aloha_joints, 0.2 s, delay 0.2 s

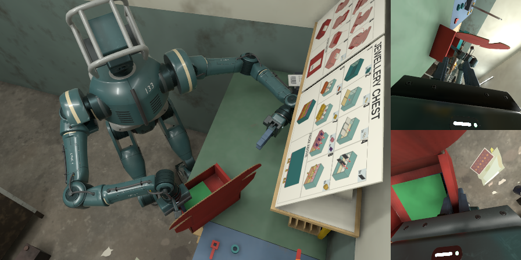R joints 75 18 -77 92 66 -94 63, 495 -24 39, 19 3 -98, 13 -99 0, 12. L joints 1 72 2 92 145 -71 19, 438 348 142, 32 -91 -26, 24 -19 95, 36. Torso joints 282. Base. Camera 882 -35 1041, -56 18 -81, 44 89 -11
[0.016, 1.260, 0.041, 1.605, 2.531, -1.245, 0.332, 0.32, 1.309, 0.309, -1.342, 1.601, 1.152, -1.634, 1.091, 0.11, 0.282, 0.000, 0.000, 0.000]

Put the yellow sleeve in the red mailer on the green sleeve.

[0.136, 1.170, 0.011, 1.460, 2.485, -1.267, 0.774, 0.32, 1.311, 0.306, -1.341, 1.595, 1.158, -1.638, 1.088, 0.06, 0.280, 0.000, 0.000, 0.000]
